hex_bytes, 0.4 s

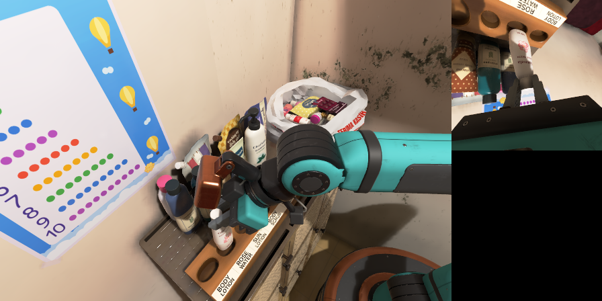R -75 427 242, -71 70 4, -6 -1 -100, 23. Camera 601, -9 71 70, 99 13 0

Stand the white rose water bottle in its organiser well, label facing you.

9027FD906800800800FF5
